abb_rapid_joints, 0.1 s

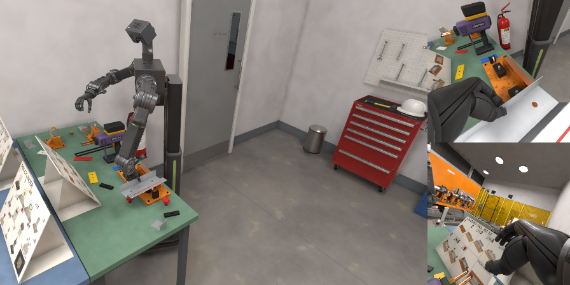R joints 55 44 -74 123 50 -23 36, 422 50 339, 1 63 -78, 56 64 52, 40, tips 13 13 105, 18 66 106, 4 66 105, -10 66 102, -23 68 91. L joints -12 102 -58 94 -32 46 77, 141 498 134, -48 6 -87, -39 88 27, 0, tips 12 -33 105, 17 -44 106, 3 -45 105, -11 -42 103, -23 -40 92. Torso joints 931. Base. Camera 150 1645 1009, -29 -83 -49, -96 27 10
T_ROB_R: MoveAbsJ [54.8,44.2,-74.3,123.2,50.0,-23.3,36.0], vmax, fine, tool0;
T_ROB_R: g_MoveTo 39.8;
T_ROB_R: Set_thumb [13.0,13.3,104.8];
T_ROB_R: Set_index [18.2,65.7,105.7];
T_ROB_R: Set_middle [3.8,65.7,105.3];
T_ROB_R: Set_ring [-10.5,65.8,101.8];
T_ROB_R: Set_little [-23.3,67.5,91.4];
T_ROB_L: MoveAbsJ [-12.0,102.2,-57.8,93.9,-31.5,45.8,76.9], vmax, fine, tool0;
T_ROB_L: g_MoveTo 0.0;
T_ROB_L: Set_thumb [12.4,-33.5,104.6];
T_ROB_L: Set_index [16.6,-44.3,106.0];
T_ROB_L: Set_middle [3.1,-44.6,104.5];
T_ROB_L: Set_ring [-10.5,-42.2,102.8];
T_ROB_L: Set_little [-23.2,-40.4,92.1];
Set_torso [931.3];
Set_base [0.0,0.0,0.0];

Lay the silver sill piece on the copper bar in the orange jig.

T_ROB_R: MoveAbsJ [54.7,44.3,-74.3,123.3,50.0,-23.3,36.0], vmax, fine, tool0;
T_ROB_R: g_MoveTo 39.6;
T_ROB_R: Set_thumb [12.9,13.6,104.8];
T_ROB_R: Set_index [18.2,65.8,105.7];
T_ROB_R: Set_middle [3.8,66.3,105.4];
T_ROB_R: Set_ring [-10.5,65.9,101.8];
T_ROB_R: Set_little [-23.4,67.6,91.3];
T_ROB_L: MoveAbsJ [-9.4,105.0,-64.6,98.9,-18.2,38.4,78.9], vmax, fine, tool0;
T_ROB_L: Set_thumb [14.4,-51.8,97.5];
T_ROB_L: Set_index [16.4,-32.4,100.9];
T_ROB_L: Set_middle [3.4,-42.5,103.7];
T_ROB_L: Set_ring [-10.1,-37.0,100.5];
T_ROB_L: Set_little [-23.2,-40.2,92.0];
Set_base [0.1,-0.2,0.0];
